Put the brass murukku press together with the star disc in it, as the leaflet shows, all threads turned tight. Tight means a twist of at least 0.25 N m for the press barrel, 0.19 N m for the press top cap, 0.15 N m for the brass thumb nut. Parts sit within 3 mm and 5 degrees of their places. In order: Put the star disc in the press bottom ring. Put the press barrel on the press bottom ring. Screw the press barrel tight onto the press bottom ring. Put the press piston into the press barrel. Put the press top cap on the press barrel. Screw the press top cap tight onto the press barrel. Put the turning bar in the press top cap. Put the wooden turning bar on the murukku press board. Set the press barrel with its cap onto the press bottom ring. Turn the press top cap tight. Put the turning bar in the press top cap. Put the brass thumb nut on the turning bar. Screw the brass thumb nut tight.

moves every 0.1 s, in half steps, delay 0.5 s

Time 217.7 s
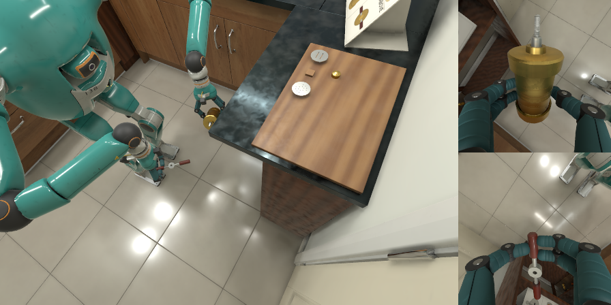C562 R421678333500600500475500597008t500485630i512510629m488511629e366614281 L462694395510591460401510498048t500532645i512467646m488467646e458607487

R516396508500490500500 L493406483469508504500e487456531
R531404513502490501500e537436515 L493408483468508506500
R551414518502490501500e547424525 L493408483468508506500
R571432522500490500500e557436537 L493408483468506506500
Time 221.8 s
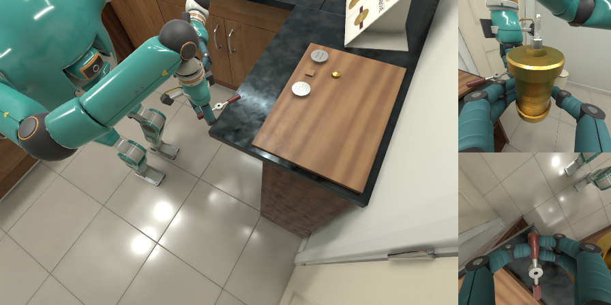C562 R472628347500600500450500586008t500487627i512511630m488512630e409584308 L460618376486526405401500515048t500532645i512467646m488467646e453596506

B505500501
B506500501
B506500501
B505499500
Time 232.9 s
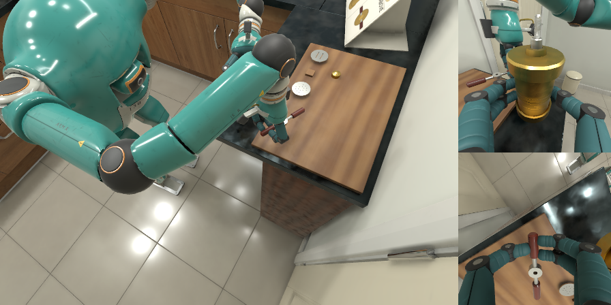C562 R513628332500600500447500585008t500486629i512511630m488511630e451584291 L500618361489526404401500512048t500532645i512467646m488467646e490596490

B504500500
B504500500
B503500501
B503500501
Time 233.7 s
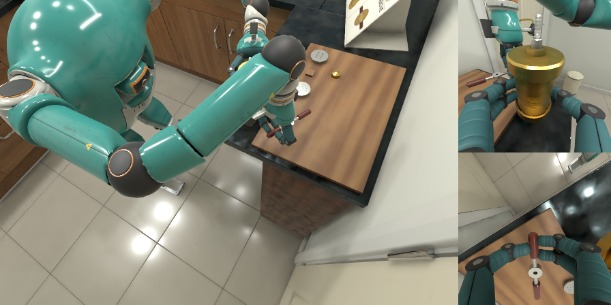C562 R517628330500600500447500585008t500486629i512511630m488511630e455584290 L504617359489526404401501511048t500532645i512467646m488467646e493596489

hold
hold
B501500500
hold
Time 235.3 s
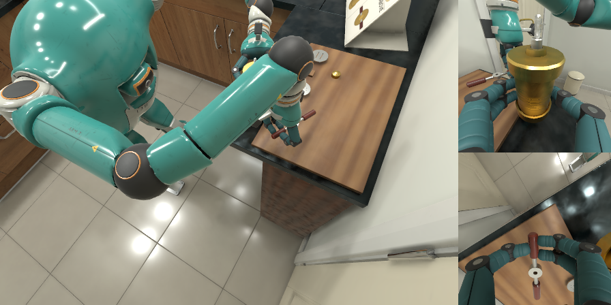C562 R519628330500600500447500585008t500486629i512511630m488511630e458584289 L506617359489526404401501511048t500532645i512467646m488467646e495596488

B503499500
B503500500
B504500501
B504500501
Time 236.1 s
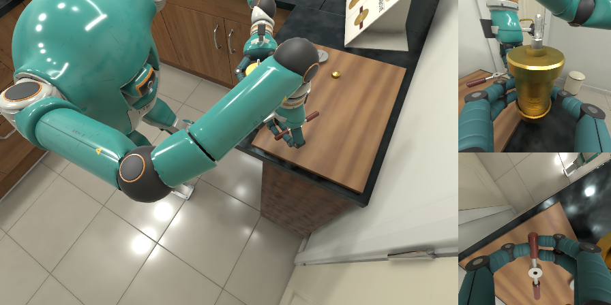C562 R522628329500600500447500585008t500486629i512511630m488511630e460584288 L508617358489526404401501511048t500532645i512467646m488467646e498596487

B505500501
B505499501
B505499500
B505500500
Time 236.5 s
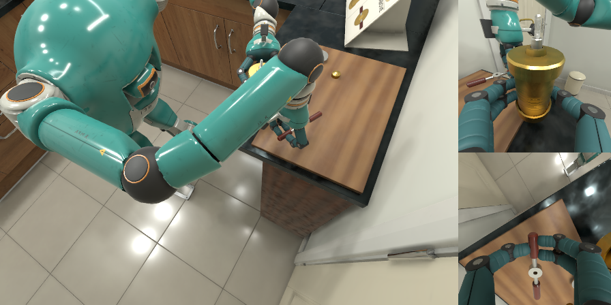C562 R523628328500600500447500585008t500486629i512511630m488511630e462584287 L510617357490526404401501511048t500532645i512467646m488467646e499596486

B506500500
B506500501
B505500501
B505500500
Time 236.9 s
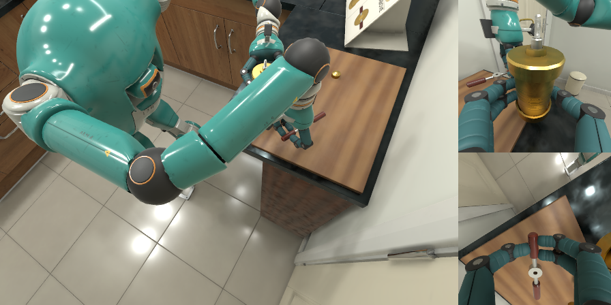C562 R526628327500600500446500584008t500486629i512511630m488511630e464584286 L512617356490526404401501511048t500532645i512467646m488467646e501596485

B506500500
B506500501
B505499501
B505499500
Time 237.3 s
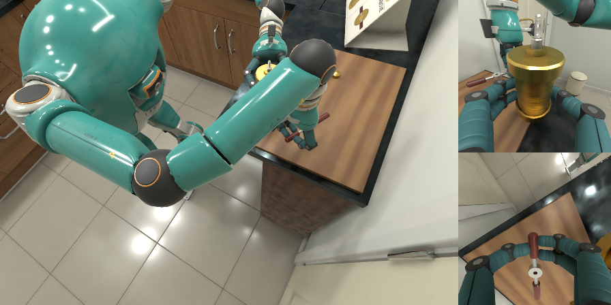C562 R528628327500600500446500584008t500486629i512511630m488511630e467584286 L515618356490526404401500511048t500532645i512467646m488467646e503596485

B505500500
B505500501
B504500501
B504500500
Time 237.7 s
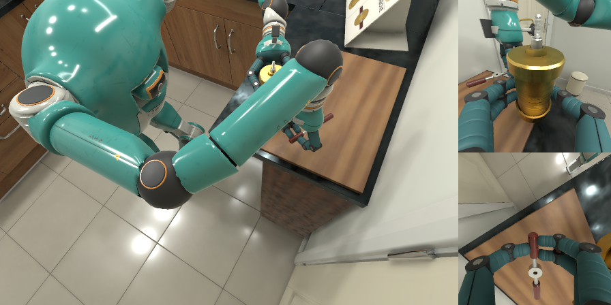C562 R530628326500600500446500584008t500486629i512511630m488511630e469584285 L517618355490526404401500510048t500532645i512467646m488467646e505596484

B504500500
B504500500
B504500501
B504500501
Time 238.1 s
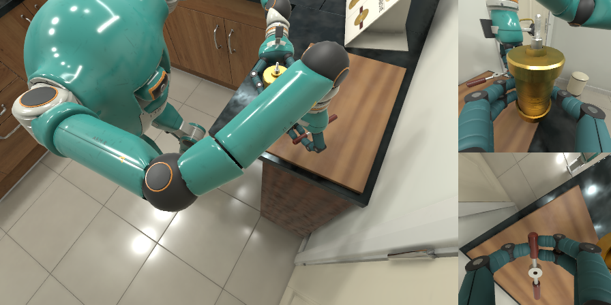C562 R532628325500600500446500584008t500486629i512511630m488511630e471584284 L519618354490526404401500510048t500532645i512467646m488467646e507596483

B503499500
B503499500
hold
B502500500
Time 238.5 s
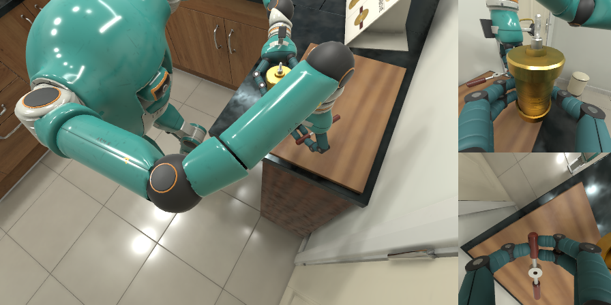C562 R534628325500600500446500584008t500486629i512511630m488511630e473584283 L520618354490526404401501510048t500532645i512467646m488467646e509596483

hold
B502500500
hold
hold
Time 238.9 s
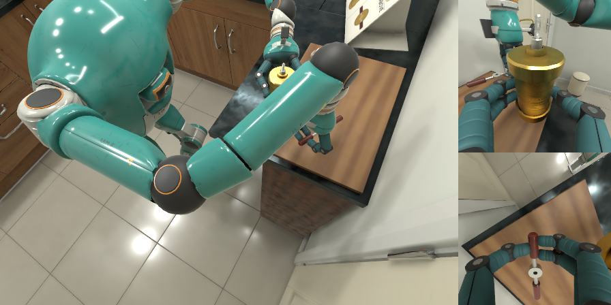C562 R535628324500600500446500584008t500486629i512511630m488511630e474584283 L522617353490526404401501510048t500532645i512467646m488467646e509596482

hold
hold
B501500500
hold
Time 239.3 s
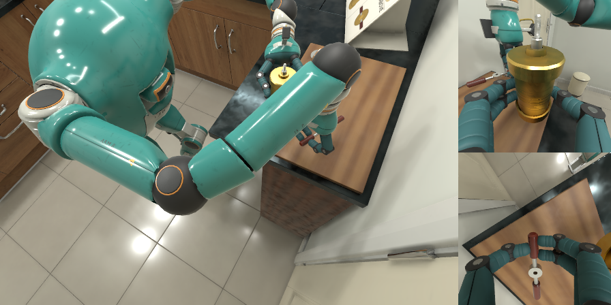C562 R536628324500600500446500584008t500486629i512511630m488511630e474584283 L522617353490526404401501510048t500532645i512467646m488467646e510596482

hold
B501500500
B502500500
B502500501
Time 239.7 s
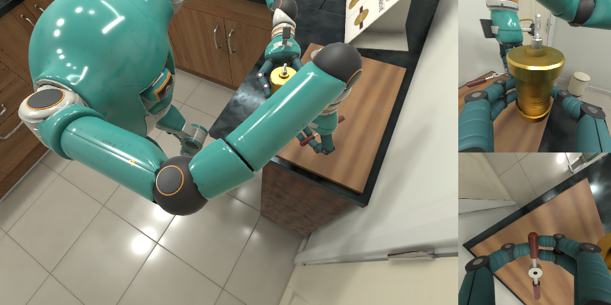C562 R536628324500600500446500584008t500486629i512511630m488511630e475584282 L522617353490526404401501510048t500532645i512467646m488467646e510596482

B503500501
B504500500
B504500500
B504500500
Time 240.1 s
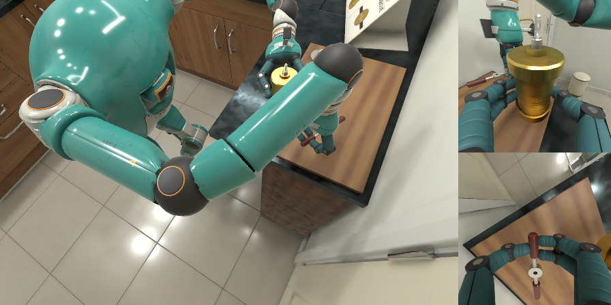C562 R536628324500600500446500584008t500486629i512511630m488511630e475584282 L523617353490526404401501510048t500532645i512467646m488467646e511596481

B504500501
B505500501
B505500500
B505499500
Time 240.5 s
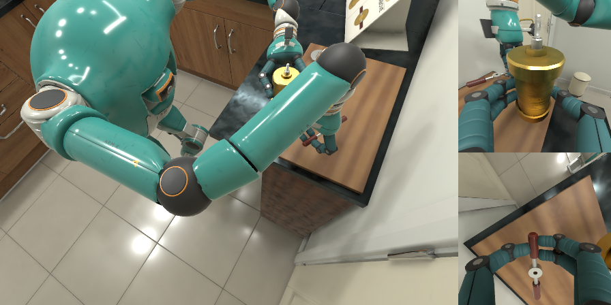C562 R538628323500600500446500584008t500486629i512511630m488511630e477584282 L524617352490526404401501510048t500532645i512467646m488467646e512596481

B505499500
B505500501
B505500501
B505500501
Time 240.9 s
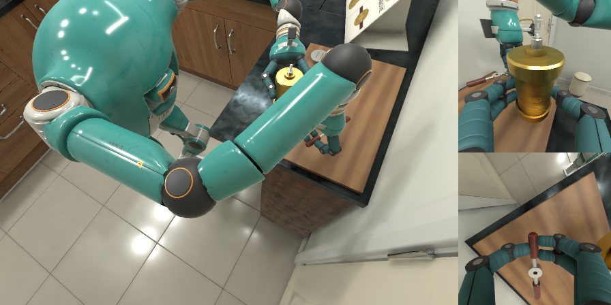C562 R540628323500600500446500584008t500486629i512511630m488511630e479584281 L526617352491526404400501510048t500532645i512467646m488467646e514596481

B505500500
B505500500
B505500500
B504500501
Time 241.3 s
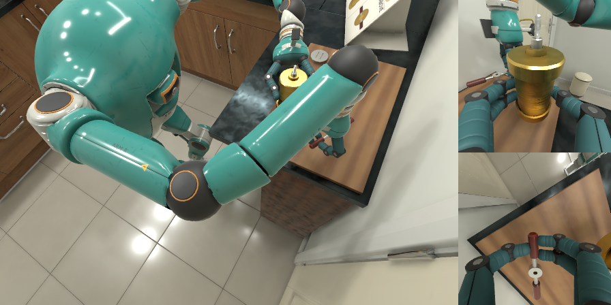C562 R542628322500600500445500584008t500486629i512511630m488511630e481584280 L528617351491526404400501510048t500532645i512467646m488467646e515596480

B504500501
B503499500
B502499500
B502500500
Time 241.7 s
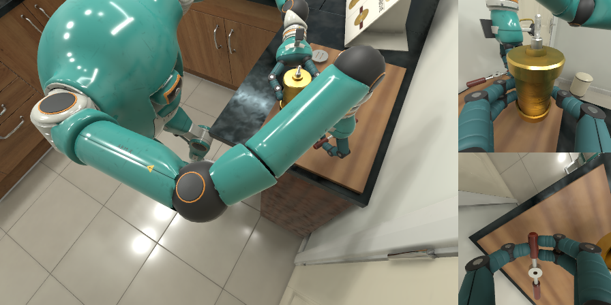C562 R544628321500600500445500584008t500486629i512511630m488511630e483584280 L530617350491526404400501510048t500532645i512467646m488467646e517596479

hold
hold
hold
hold
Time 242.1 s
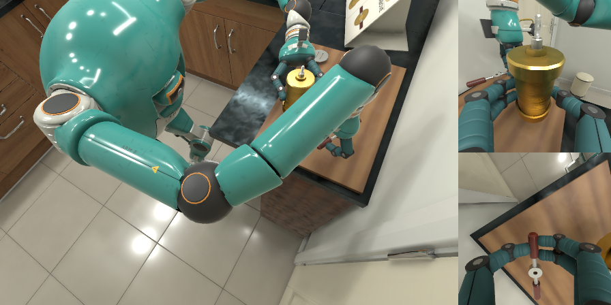C562 R545628321500600500445500584008t500486629i512511630m488511630e484584279 L531617350491526404400501509048t500532645i512467646m488467646e518596479

hold
hold
R500514500 L500510500503500499500
R500530500 L498522499506500500500
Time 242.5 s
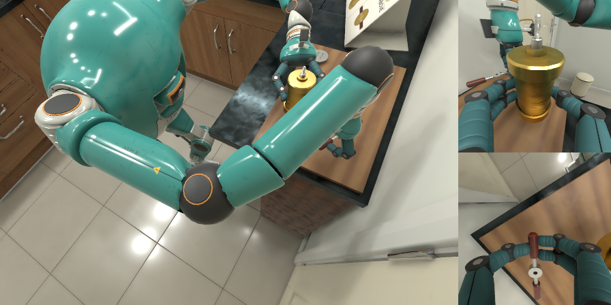C562 R546628321500600500445500584008t500486629i512511630m488511630e484584279 L532618350491526404400500509048t500532645i512467646m488467646e519596478

R501544498 L498534499509500499500
R501550498 L500540500509500499500
R501542498 L500534500506500500500
R500530500 L500524500
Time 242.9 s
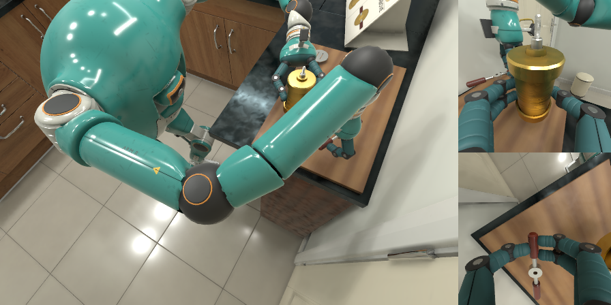C562 R546629321500600500445500584008t500486629i512511630m488511630e484585279 L532619350491527404400501509048t500532645i512467646m488467646e519596478

R500520500 L499514502
R500516500 L499512502
R500508500 L500506500
L498500499
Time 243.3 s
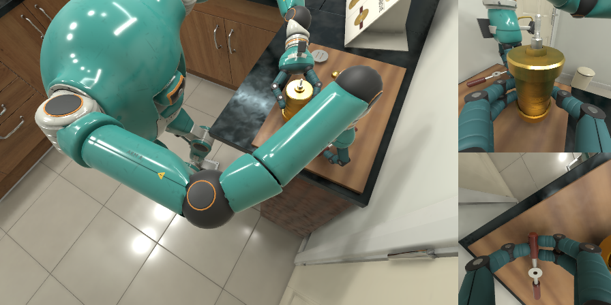C562 R546639320500600500445500584008t500486629i512511630m488511630e484590278 L532627349491533406400500510048t500532645i512467646m488467646e520597477

hold
hold
L499496502
hold
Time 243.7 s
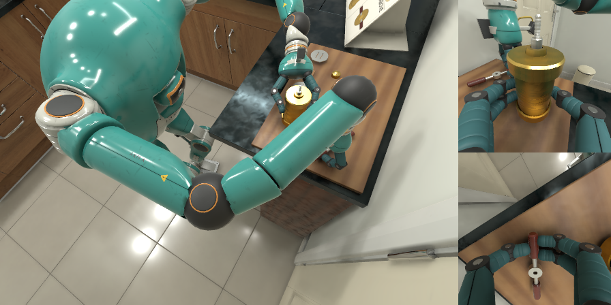C562 R546643320500600500445500584008t500486629i512511630m488511630e484592278 L532630349491533406400500510048t500532645i512467646m488467646e520599476

R500502500 L499498502
R500504500 L500502500
hold
hold
L499496502
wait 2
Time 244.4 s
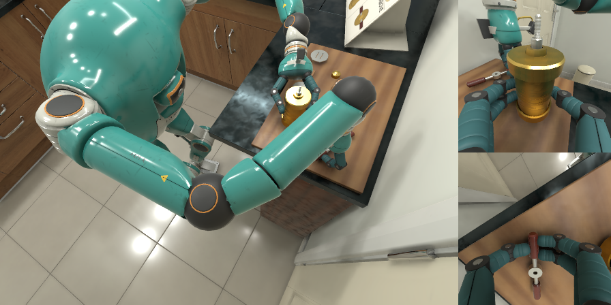C562 R546643320500600500445500584008t500486629i512511630m488511630e484593278 L532631349491533406400500510048t500532645i512467646m488467646e520599476

L500500500
L500502500
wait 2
Rt500505497i500495497m500495498 L498504499t500485497i500514497m500513498
Rt500499500i500499500m500499500 Lt500501500i500501500m500501500
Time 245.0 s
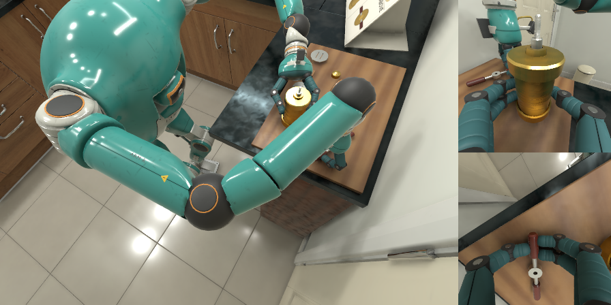C562 R546643320500600500445500584008t500486629i512511630m488511630e484593278 L532631349491533406400500510048t500532645i512467646m488467646e520600476

Rt500498500i500501500m500501500 L499502502t500502500i500499500m500499500
Rt500498500i500503500m500503500 Lt500502500i500498500m500497500
Rt500497500i500504500m500504500 Lt500503500i500497500m500497500
Rt500492502i500510500m500509500 Lt500508500i500492500m500492500
Rt500489500i500512500m500511500 Lt500516500i500484500m500485500
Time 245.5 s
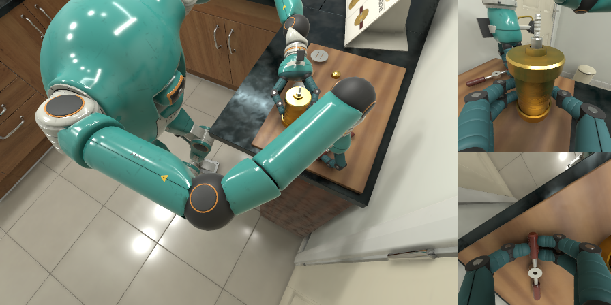C562 R546643320500600500445500584009t500485629i512511630m488511630e484593278 L532631349491533406400501509049t500533645i512467646m488466647e520600476

Rt500489501i500509501 Lt500516500i500485500m500486500
Rt500491501 Lt500511500i500490500
Rt500494501
Lm500498500
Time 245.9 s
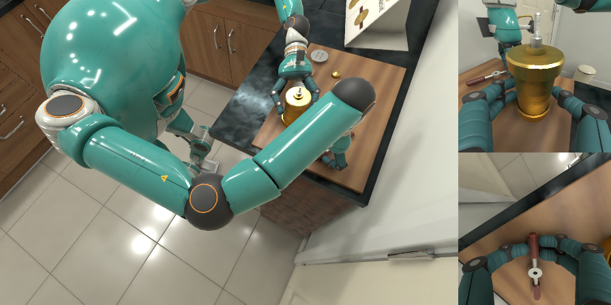C562 R546643320500600500445500584017t500481629i512515630m488515630e484593278 L532632349491533406400500510058t500537645i512463646m488462647e520600476

Rt500498501
Rt500500501
Rt500501501i500502501
Rt500503500i500500501
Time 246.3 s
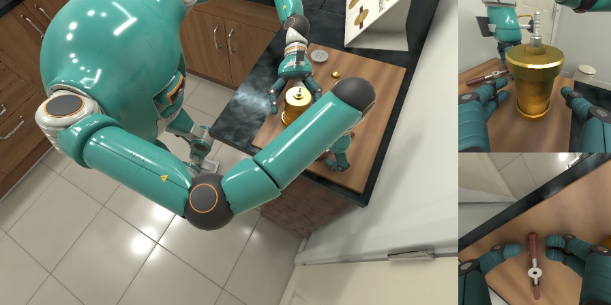C562 R546643320500600500445500584036t500471629i512523630m488524630e484593278 L532632349491533406400500510087t500553645i512449647m488449647e520600477

Rt500506498i500498499m500498499
R499500502t500509498i500496499m500496499 L500498500
R500498500t500508497i500495498m500495498 L499496502
R499488497t500500501i500502501m500501501 L501492511
R499472496 L502484524
R494454492503496497500 L503474535506498500500
R482442485510492489500 L503462539515498499500
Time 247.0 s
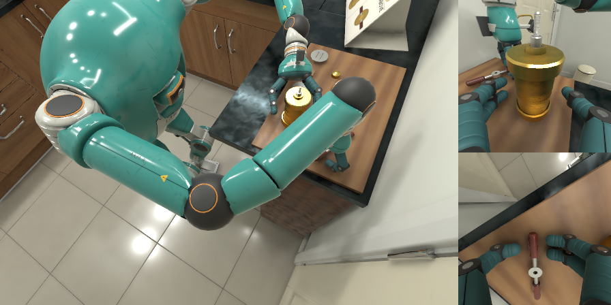C562 R546643320500600500445500584032t500474629i512523630m488524630e484593278 L532632349491533406400500510087t500553645i512448647m488448647e520600477

R469448485515488482500 L501458528524498498500
R464464488519486477500e443498427 L499464510533498497500
R465480492523486476500 L501470496537498496500
R465488496525486477500 L501474490537496498500e523454464
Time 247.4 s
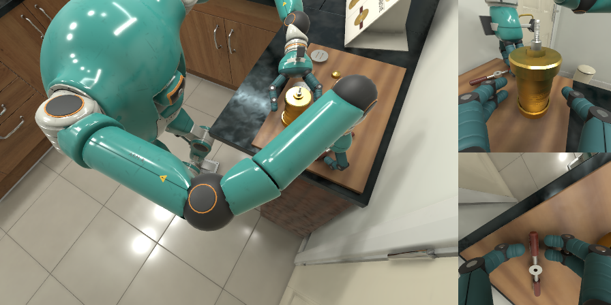C562 R546639320501600501445500583030t500476629i512523631m488523630e483590277 L532629353491533406400500509087t500553645i512448647m488448647e517596480

R467490503525484477500 L500476487537496498500e527458452
R471492511525484477500 L501474485537496498500e531468447
R474496514524486479500 L499476485539496499500e534476438
R477492517526486479500 L499476485537496498500e531466430
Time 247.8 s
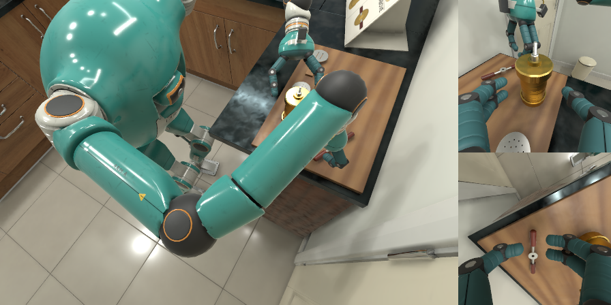C562 R540629317514598513438499578031t500475629i512524631m488524630e472590262 L532621358494551414400501508087t500553645i512448647m488448647e518582479

R478500522527486482500 L499480485537496498500e527466427
R480498527528486480500 L500476483537496498500
R481498529528486480500 L497478484539498499500
R481498529527486482500 L497478484539498499500
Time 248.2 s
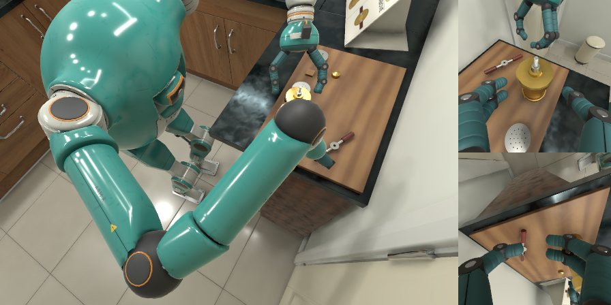C562 R533627319528590533429496570031t500475629i512524631m488524630e460595252 L532616355496573432400500505087t500553645i512448647m488448647e524575468

R483500530527486484500 L500478483537496498500
R484500528526488486500 L500480483536496500500
R487500525523490489500 L499480485536498500500
R492500516518492491500 L499480485534498499500
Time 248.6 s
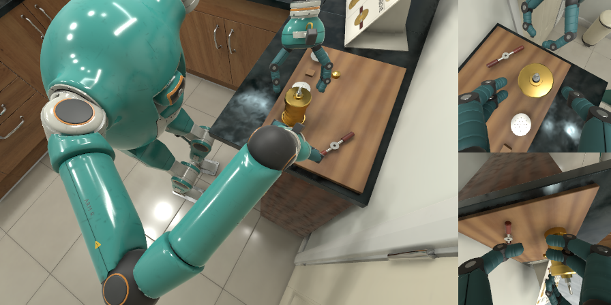C562 R529626325536576554421494561031t500475629i512524631m488524630e451603247 L532612353499589454400500503087t500553645i512448647m488448647e530567452

R495500509510496495500 L498484487528498499500
L499488491520498498500
L499494496511498499500
hold
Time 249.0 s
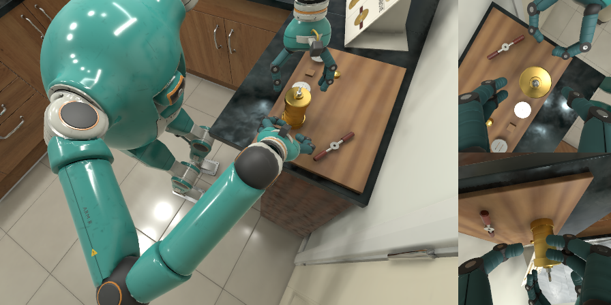C562 R525625331538560571415492552031t500475629i512524631m488524630e445611246 L532608350499598481400500501087t500553645i512448647m488448647e531561433

L500500500502500501500
hold
hold
Rt500498502i500502502m500502502
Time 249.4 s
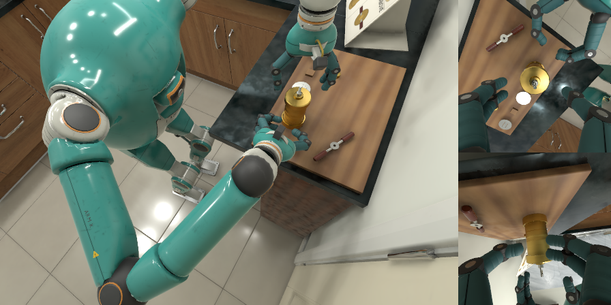C562 R524625333538554575414491550031t500475629i512524631m488524630e444614246 L532605348500600498400500500087t500553645i512448647m488448647e530557424

Rt500491509i500512511m500513511
Rt500470517i500531516m500531517
Rt500459515i500538514m500538514
Rt500462507i500533506m500533506
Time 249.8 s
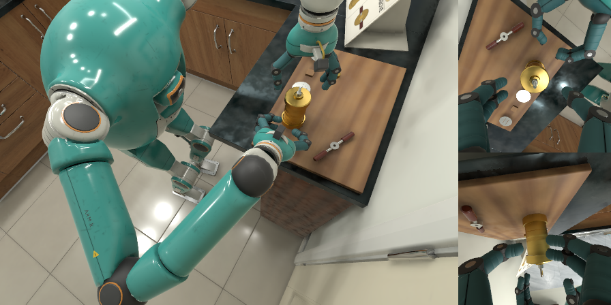C562 R524625333538554575414491550031t500475629i512524631m488524630e444613246 L531604348500600500400500499087t500553645i512448647m488448647e530557422

hold
Rt500489498i500512499m500512499
Ri500506499m500506499
hold
R502506505t500508500i500491500m500491500 L500506500t500494500i500505500m500504500
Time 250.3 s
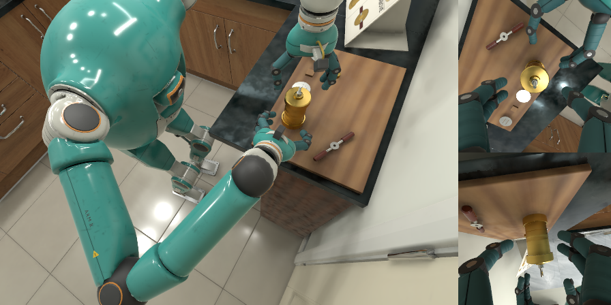C562 R524625333538554575414491550099t500442647i512558648m488558648e444613246 L531604348500600500400500499087t500553645i512448647m488448647e530557422

R507514517t500512500i500488500m500488500 L500516500
R515524531t500511499m500489499 L500526500i500505500m500505500
R523534544t500509499i500491499m500490499 L498534499i500504500m500504500
R523538548t500507499i500490499m500490499e535520527 L498536499e504508506
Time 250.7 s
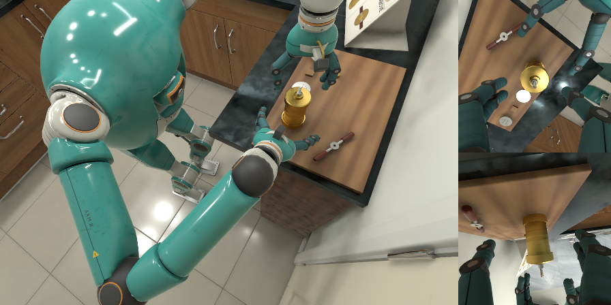C562 R524625333538554575414491550126t500425646i512574647m488574647e444613246 L531604348500600500400500499087t500553645i512448647m488448647e530557422

R520536545t500506500m500495500e531518526 L499532502t500499500m500502500
R517530536t500506500m500495500e524516521 L499524502t500496500i500505500m500505500
R514524526t500498501m500496501 L500522500t500499500i500501500m500501500
R509514516t500506502i500491501m500490501 L501514498t500496500i500504500m500505500
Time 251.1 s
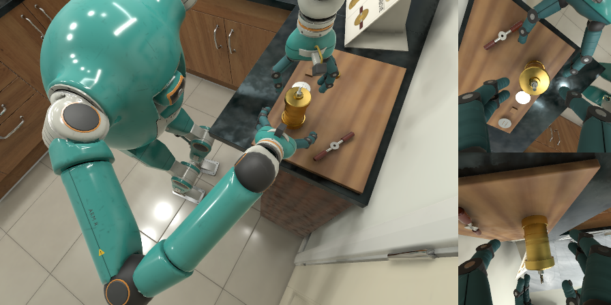C562 R526628337538554575414491550109t500436646i512562647m488562647e446616248 L531607348500600500400500499078t500548645i512453647m488452647e531559422

Rt500502500i500499500m500499500 Lt500501500i500498500m500499500
Rt500506500i500495500m500496500
Rt500500499i500503500m500504500
Ri500503500m500503500 Lm500498500
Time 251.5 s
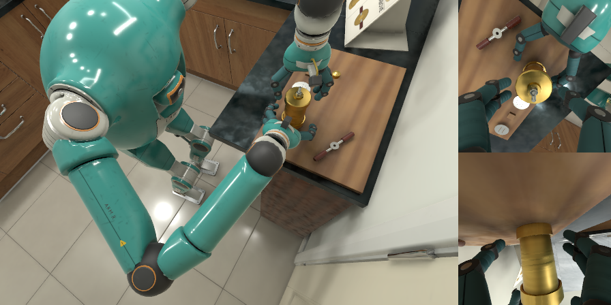C562 R530636347538554575414491549092t500445645i512553646m488553646e454621254 L531615348500600500400500499072t500545645i512457647m488456647e532561423

Rt500513500i500485500
Rt500514500i500485500
Ri500485500
Ri500488500
